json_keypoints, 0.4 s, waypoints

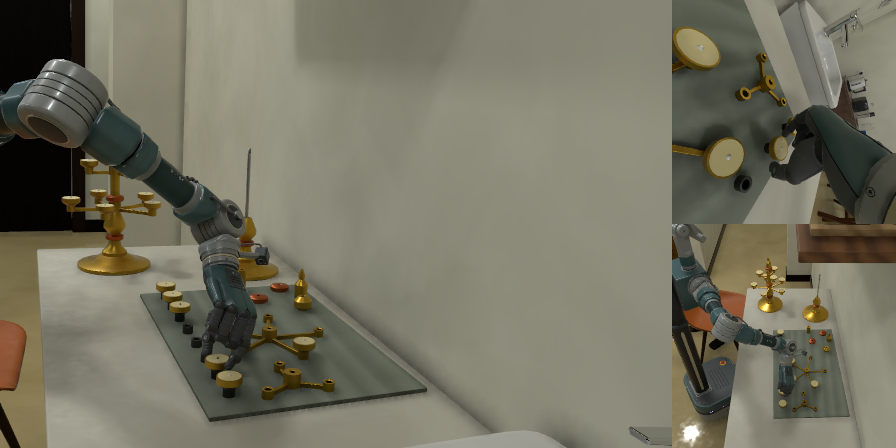R 195 -664 45, -36 8 -93, -21 -98 0, 29, tips 15 16 124, 15 76 125, 6 43 74, -10 41 66, -21 39 59. Base. Camera -601 -1403 495, 81 55 -20, 57 -82 7
{"arm": {"points": [238.2, -673.9, 156.2, 199.9, -640.4, 44.8, 189.5, -688.1, 44.7], "thumb": [14.6, 16.0, 124.0], "index": [15.0, 76.4, 125.4], "middle": [6.3, 43.4, 74.1], "ring": [-10.0, 40.5, 65.9], "little": [-21.2, 39.0, 59.2]}, "base": [0.0, 0.0, 0.000]}

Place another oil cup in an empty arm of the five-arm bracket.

{"arm": {"points": [238.0, -673.5, 152.9, 199.1, -644.0, 41.3, 190.3, -684.0, 41.4], "thumb": [14.6, 21.4, 124.0], "index": [15.0, 70.1, 125.4], "middle": [6.3, 43.7, 73.9], "ring": [-10.0, 40.6, 65.9], "little": [-20.9, 39.0, 59.2]}, "base": [0.0, 0.1, 0.000]}
